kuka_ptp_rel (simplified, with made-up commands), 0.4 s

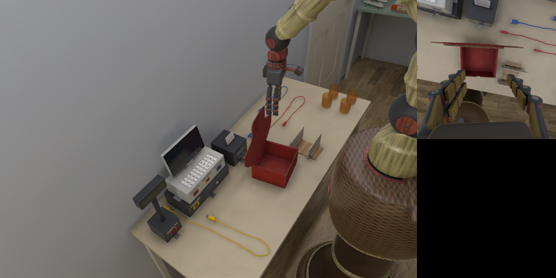R joints 26 2 26 112 -1 38 -20, 440 -203 1186, 1 -2 -100, -9 -100 2, 80. Torso joints 426. Base. Camera 304 758 1954, 31 -65 -69, -94 -30 -13

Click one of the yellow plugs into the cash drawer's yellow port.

PTP_REL {A1 -10.46, A2 2.44, A3 2.93, A4 0.11, A5 -0.52, A6 -5.99, A7 14.36}
GRIP(40.0)
